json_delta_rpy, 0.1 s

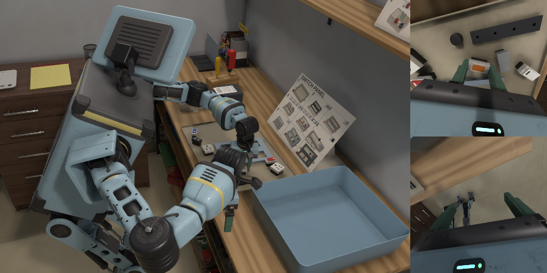R 401 -335 193, 0 0 -100, 0 -100 0, 110. L 556 42 37, 0 0 -100, -97 23 0, 44. Base. Camera 210 -1068 1027, 13 80 -59, 99 -13 4

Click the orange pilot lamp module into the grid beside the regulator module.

{"left": {"position": {"x": 0.0, "y": 0.0, "z": 3.0}, "grip": 0.31}}
